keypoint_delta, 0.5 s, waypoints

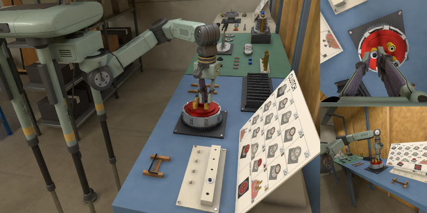R 145 470 890, 0 100 0, -80 0 59, 15. Base. Camera 605, -4 49 87, 100 8 0

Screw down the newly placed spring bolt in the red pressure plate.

R500500501501500541498500462 B500500500
